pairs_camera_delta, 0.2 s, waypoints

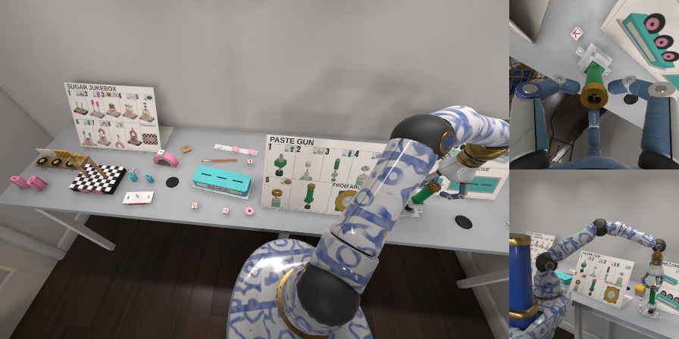R 615 65 726, -1 61 79, 100 0 1, 45, tips 0 -30 133, 26 15 132, -27 15 132. Base. Camera 778, 0 -61 -79

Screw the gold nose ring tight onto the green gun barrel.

position x=+0 y=+0 z=+0 rotation rx=+0.5 ry=-17.9 rz=-23.4 grip=+1 thumb thumb_x=+0 thumb_y=+0 thumb_z=+0 index index_x=+0 index_y=+0 index_z=+0 middle middle_x=+0 middle_y=+0 middle_z=+0 | base forward=+0 left=+0 turn_left=+0.0
